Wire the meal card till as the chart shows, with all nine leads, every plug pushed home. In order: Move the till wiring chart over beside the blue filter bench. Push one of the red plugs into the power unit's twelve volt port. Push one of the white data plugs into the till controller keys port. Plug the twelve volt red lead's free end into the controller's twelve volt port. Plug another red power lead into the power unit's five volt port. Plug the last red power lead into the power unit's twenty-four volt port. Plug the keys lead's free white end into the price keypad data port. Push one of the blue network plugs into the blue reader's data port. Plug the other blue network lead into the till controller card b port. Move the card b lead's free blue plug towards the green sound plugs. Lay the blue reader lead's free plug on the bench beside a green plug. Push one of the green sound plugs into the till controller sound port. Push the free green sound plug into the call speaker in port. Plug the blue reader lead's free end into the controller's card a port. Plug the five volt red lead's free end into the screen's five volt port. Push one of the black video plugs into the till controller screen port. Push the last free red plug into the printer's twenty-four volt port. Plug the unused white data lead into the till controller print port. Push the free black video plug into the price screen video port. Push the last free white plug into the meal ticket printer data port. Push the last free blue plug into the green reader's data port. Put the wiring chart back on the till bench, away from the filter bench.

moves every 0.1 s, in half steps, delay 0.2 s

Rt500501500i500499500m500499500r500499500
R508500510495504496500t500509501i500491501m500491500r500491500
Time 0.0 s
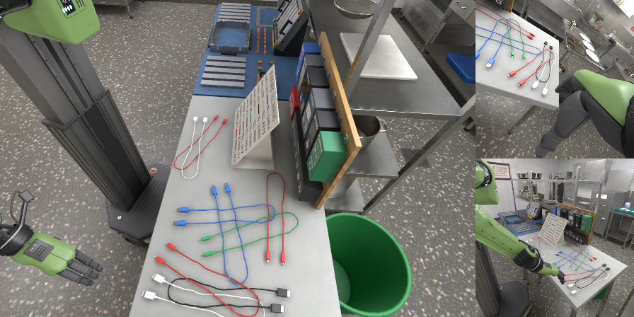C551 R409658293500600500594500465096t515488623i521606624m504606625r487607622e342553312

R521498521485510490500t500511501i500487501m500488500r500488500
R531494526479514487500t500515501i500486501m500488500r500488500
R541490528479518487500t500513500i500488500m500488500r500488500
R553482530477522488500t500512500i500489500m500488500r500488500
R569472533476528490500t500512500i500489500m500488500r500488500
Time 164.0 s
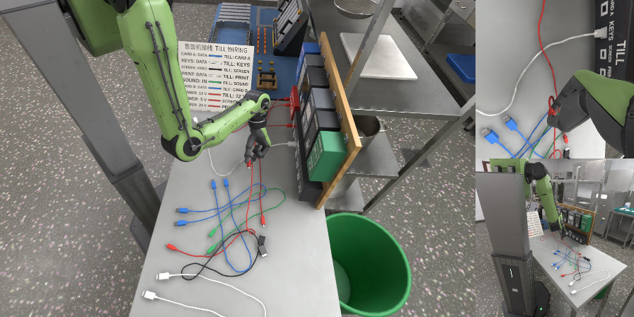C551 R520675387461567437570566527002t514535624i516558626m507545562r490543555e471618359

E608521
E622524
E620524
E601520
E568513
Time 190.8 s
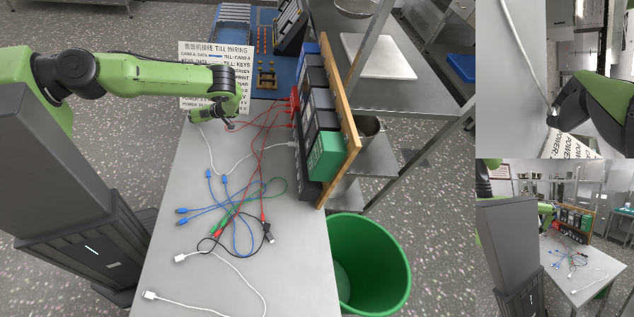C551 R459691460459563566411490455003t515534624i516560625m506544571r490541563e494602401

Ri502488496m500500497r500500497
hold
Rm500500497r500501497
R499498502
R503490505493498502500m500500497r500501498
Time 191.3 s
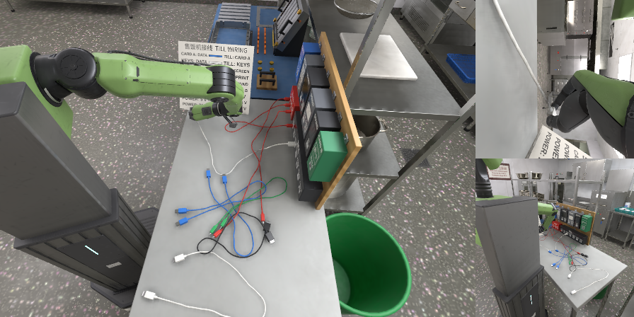C551 R460687460453559565414485451003t515534624i515561626m507544567r490541558e493603401

R509484508487498503500
R511490509482504501500
R511498509478508498500m500501498r500501499
R512498510483508496500
R514498508485506496500
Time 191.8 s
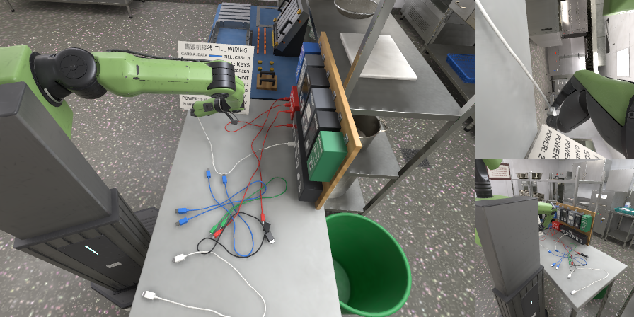C551 R462685462454567558413478456004t515534624i515561626m507545563r490542556e493600404

R509498505491504498500
hold
hold
hold
R497496500
R497488500e499488502
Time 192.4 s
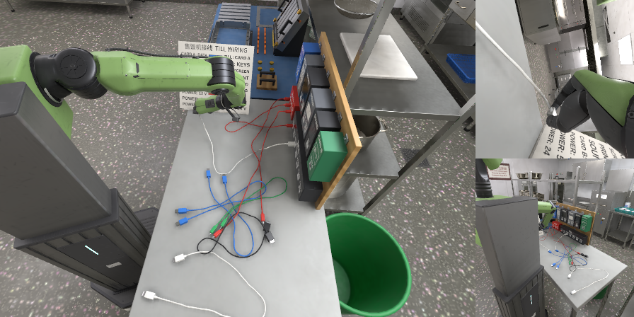C551 R464684463456571555411477460004t515534624i515561626m507545562r490543556e493599405

R500476500e499476502
R500464500e499466502
R498454499e500458503
R498446499e499454504
R500444497e499454504
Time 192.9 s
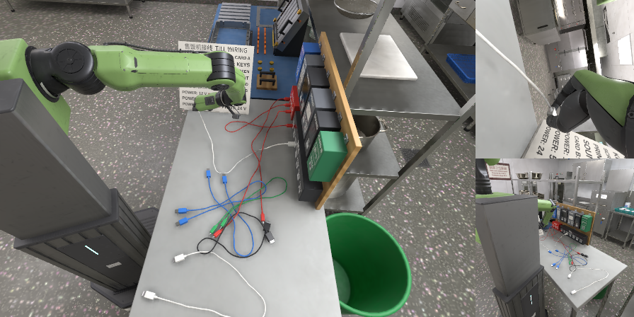C551 R464678463456571555411477460004t515534624i515561626m507545562r490543556e493592406

R500448497e500454503
R498452496e499456502
R497450497500502497500e499456502
R497452497e500456500
R498452496e500456500
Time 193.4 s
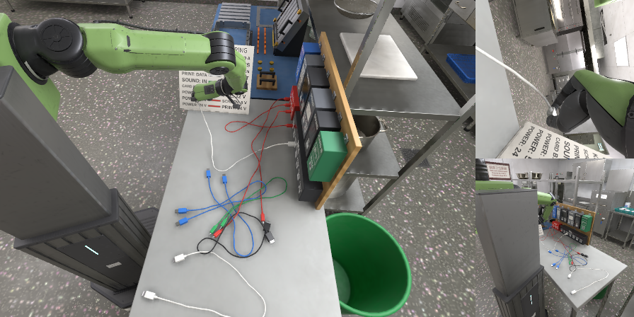C551 R464665463455571554412476459004t515534624i515561626m507545562r490543556e493579406

R500452497e500456500
R500452497e500456500
R498450499e500456500
R497452497e500458500
R497454497e500458500
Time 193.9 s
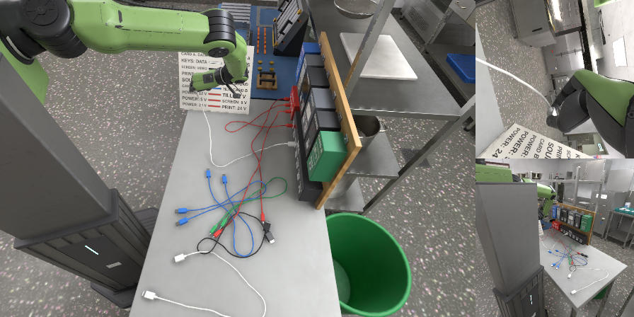C551 R464652463455571554412476459004t515534624i515561626m507545562r490543556e493566406

R498460496e500458497
R500470497e501464496
R498482499e500480497
R500494500
hold
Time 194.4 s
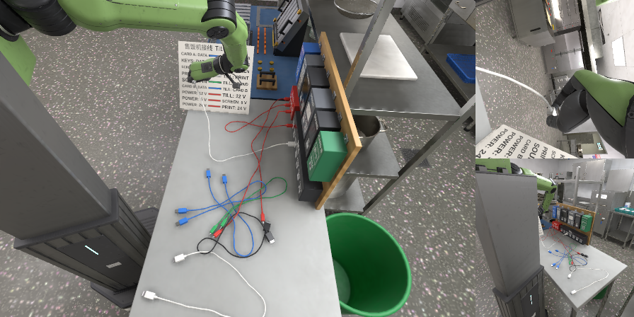C551 R464643463456572554412477460004t515534624i515561626m507545562r490543556e493557406

hold
hold
hold
R519510502495506493500
R539522503492514488500
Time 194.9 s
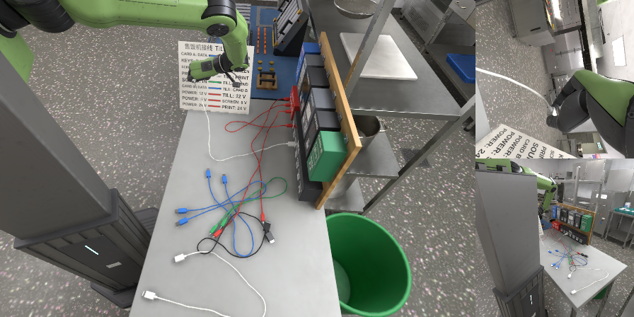C551 R464642462456572555411477460004t515534624i515561626m507545562r490543556e493556405

R549526506492522488500
R551528510493528487500
R548526513494530488500
R546524514496530492500
R543524514498530493500
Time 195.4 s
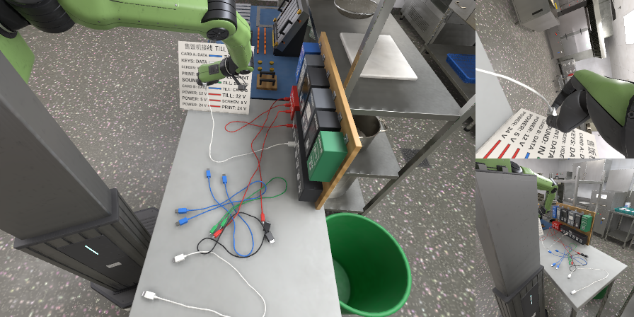C551 R477649465477579556403485481004t515534624i515561626m507545562r490543556e493558403

R540526514499530494500
R537526514498532496500
R537524512497532497500
R535524510497530497500
R535526508497532497500
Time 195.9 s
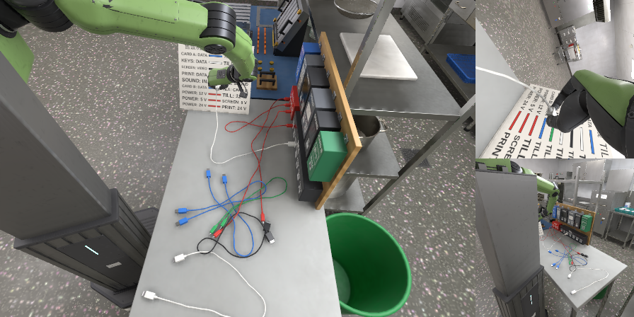C551 R488655468495581558401489507004t515534624i515561626m507545562r490543556e493563398

R535526508494532498500
R533524506494532498500
R533524506496532499500
R533524504496532499500
R534522502493532499500
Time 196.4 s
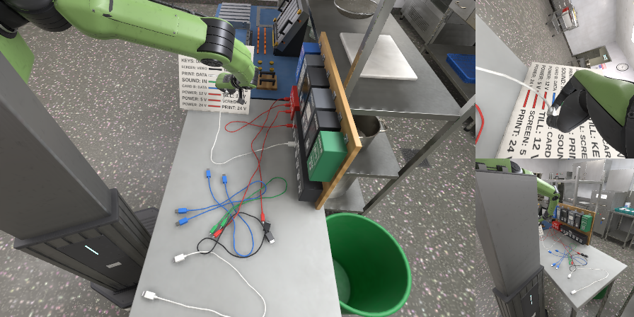C551 R499662470515584553409492540004t515534624i515561626m507545562r490543556e492571393

R536522500491534498500
R536520500491534498500
R537518499491532498500t502513496i502487495
R539514496493532497500t502512497i502488496
R541510494493532497500
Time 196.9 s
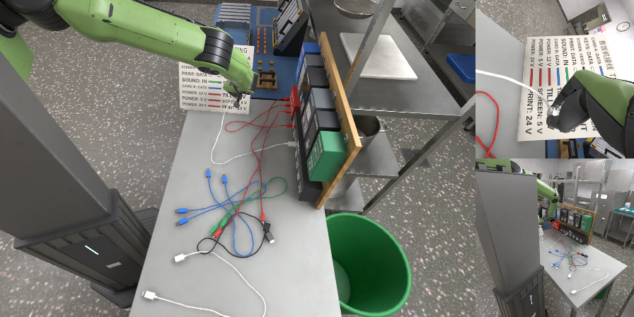C551 R509668469531587539426497567004t515534624i515561625m507545562r490543556e491574392

R542504493492532494500
R545500492491532492500t502512496
R546496494493532492500
R548492492493532492500
R549486493493532489500
